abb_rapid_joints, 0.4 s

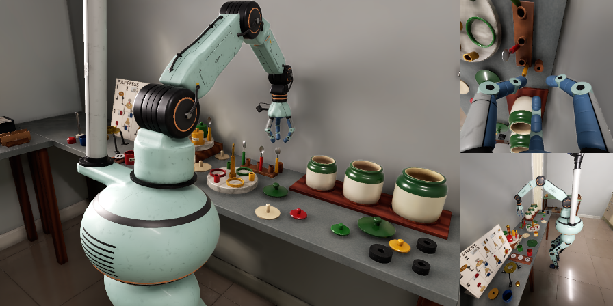R joints -1 43 78 -6 53 31, 580 -6 907, -2 -8 -100, 90 -44 1, 38, tips 0 -27 146, 23 13 146, -23 13 146. Torso joints 286. Base. Camera -565 -564 1322, 77 53 -36, 58 -82 2
MoveAbsJ [-1.3,43.2,77.8,-5.6,53.3,30.7], vmax, fine, tool0;
g_MoveTo 37.7;
Set_thumb [0.0,-26.8,146.4];
Set_index [23.5,13.1,146.5];
Set_middle [-23.2,13.4,146.4];
Set_torso [285.7];
Set_base [0.0,0.0,0.0];

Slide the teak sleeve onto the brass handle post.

MoveAbsJ [-1.2,43.8,77.7,-5.6,52.5,30.8], vmax, fine, tool0;
g_MoveTo 38.2;
Set_thumb [0.0,-27.6,146.7];
Set_index [23.7,13.4,146.6];
Set_middle [-23.4,13.7,146.4];
Set_base [0.0,0.1,0.0];
